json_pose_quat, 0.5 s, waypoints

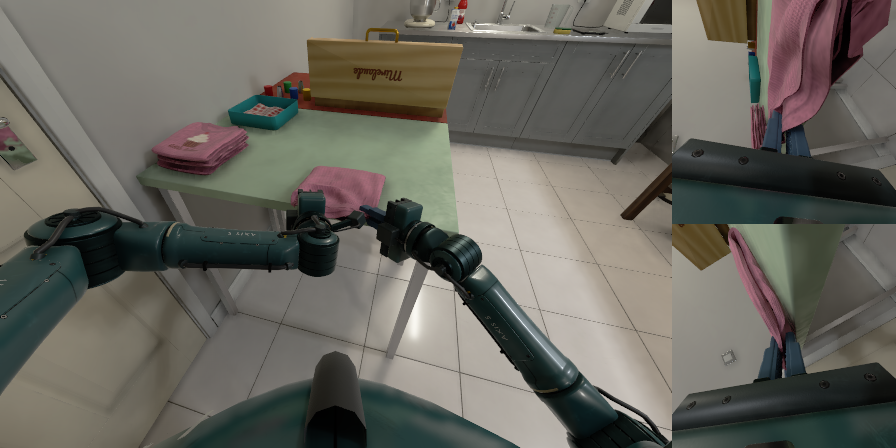R 539 -65 823, 77 60 -21, -31 7 -95, 7. L 569 67 828, 94 19 -29, -31 9 -95, 7. Base. Head 0 43. Camera 112 0 1189, 73 0 -68, 0 -100 0
{"right": {"position": [0.539, -0.065, 0.823], "rotation": [0.594, -0.651, 0.425, -0.206], "gripper": 0.007}, "left": {"position": [0.569, 0.067, 0.828], "rotation": [0.488, -0.582, 0.553, -0.343], "gripper": 0.007}, "base": [0.000, 0.000, 0.000], "head": [-0.001, 0.752]}

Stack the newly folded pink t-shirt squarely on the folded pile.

{"right": {"position": [0.569, -0.075, 0.932], "rotation": [0.502, -0.629, 0.594, 0.017], "gripper": 0.006}, "left": {"position": [0.600, 0.060, 0.938], "rotation": [0.353, -0.619, 0.691, -0.122], "gripper": 0.005}}
